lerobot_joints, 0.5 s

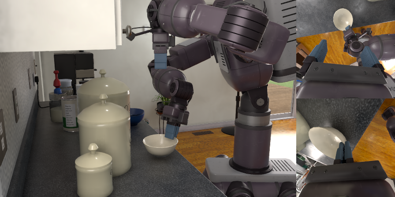R joints 89 -3 -83 87 -129 77 -24, 417 288 62, 23 25 -94, -65 -68 -34, 2. L joints 58 93 -22 134 107 -99 60, 453 315 330, 0 0 -100, 0 -100 0, 94. Torso joints 190. Camera 447 1319 429, 5 -98 -21, -100 -5 -1
{"right_j1.pos": 88.6, "right_j2.pos": -2.7, "right_j3.pos": -83.0, "right_j4.pos": 87.5, "right_j5.pos": -129.1, "right_j6.pos": 76.8, "right_j7.pos": -24.3, "right_grip.pos": 2, "left_j1.pos": 58.1, "left_j2.pos": 92.8, "left_j3.pos": -21.9, "left_j4.pos": 133.6, "left_j5.pos": 107.3, "left_j6.pos": -99.2, "left_j7.pos": 60.3, "left_grip.pos": 100, "t1.pos": 189.7}

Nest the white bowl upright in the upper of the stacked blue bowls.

{"right_j1.pos": 89.2, "right_j2.pos": 10.3, "right_j3.pos": -79.1, "right_j4.pos": 107.1, "right_j5.pos": -127.1, "right_j6.pos": 83.6, "right_j7.pos": -20.8, "right_grip.pos": 0, "left_j1.pos": 58.0, "left_j2.pos": 92.9, "left_j3.pos": -21.9, "left_j4.pos": 133.7, "left_j5.pos": 107.3, "left_j6.pos": -99.2, "left_j7.pos": 60.3, "left_grip.pos": 100, "t1.pos": 190.0}
